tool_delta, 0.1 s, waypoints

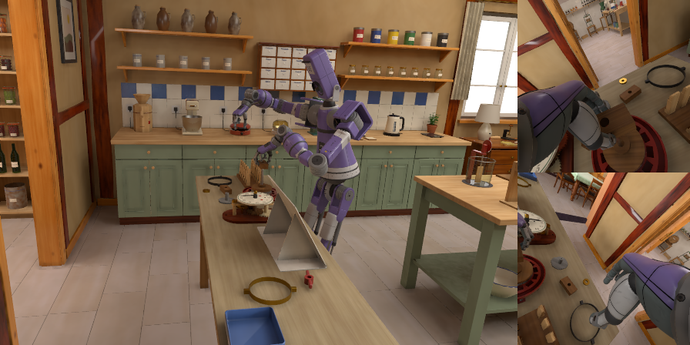R -98 407 2428, 0 100 0, -70 0 -71, 41, tips 15 9 124, 15 85 125, 7 44 74, -10 40 66. L 48 564 2181, -3 98 20, 98 0 19, 39, tips 16 -19 124, 24 -73 126, 6 -73 125, -10 -43 56. Base. Camera 779, 1 27 96, 100 -5 0

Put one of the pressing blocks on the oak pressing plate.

R500500500500500500499t500500500i500500500m500500500r500500500 L500500502500500500485t501486497i499508499m500507498r500501500 B500500500
